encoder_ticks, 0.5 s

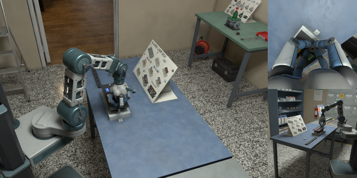R joints 61 -60 6 120 0 54 -149, 457 -151 112, 1 0 -100, -85 53 0, 19, tips 0 -18 157, 19 0 156, 0 20 157, -19 0 156. Torso joints 593. Base. Camera -320 -921 1045, 61 52 -60, 67 -75 3
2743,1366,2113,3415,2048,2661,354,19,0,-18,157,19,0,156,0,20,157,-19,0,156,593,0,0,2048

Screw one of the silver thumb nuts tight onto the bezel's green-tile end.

2741,1373,2120,3405,2046,2664,349,4,0,-9,153,7,1,150,-1,4,149,-6,1,150,593,0,0,2048
